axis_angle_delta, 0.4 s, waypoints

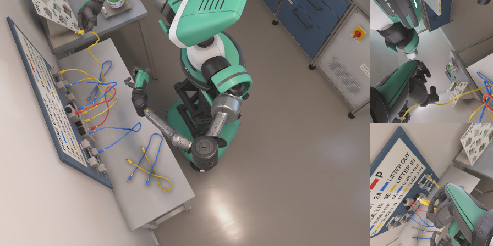R 447 -217 1304, 45 70 -55, 44 -71 -54, 0, tips 18 38 106, 19 54 108, 6 46 62, -10 43 55, -22 42 50. L 352 -100 1100, 35 -89 -29, 93 37 -1, 14, tips 17 -26 106, 18 -68 107, 6 -43 74, -10 -40 66, -21 -39 59. Base. Camera 427 619 2209, -15 -33 -93, -88 47 -2

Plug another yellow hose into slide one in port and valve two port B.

right position: -1.2 2.6 10.5; rotation: 0.80 0.15 0.58 9.9; thumb: 0.3 2.2 -1.5; index: 0.5 -2.0 -1.5; middle: 0.0 -0.1 0.0; ring: 0.0 -0.1 0.1; little: 0.1 0.0 0.1
left position: 0.0 0.1 0.0; rotation: 0.07 -0.83 -0.56 0.9; gripper: 1.5; thumb: 0.0 0.0 0.0; middle: 0.0 0.0 -0.1; ring: 0.0 0.0 0.0; little: 0.0 0.0 0.0
base: 0.0 0.0 0.0
